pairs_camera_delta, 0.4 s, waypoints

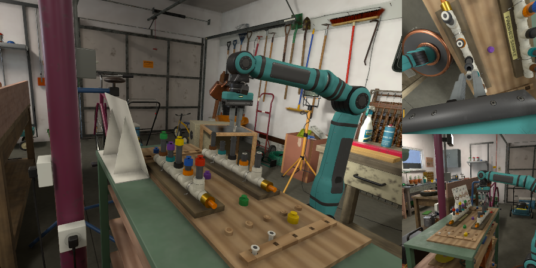R 131 -39 913, -6 97 22, -94 2 -34, 17. Camera 376, 6 -97 -22

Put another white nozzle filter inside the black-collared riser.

position x=-1 y=+11 z=+1 rotation rx=+0.1 ry=+0.0 rz=+0.0 grip=-3
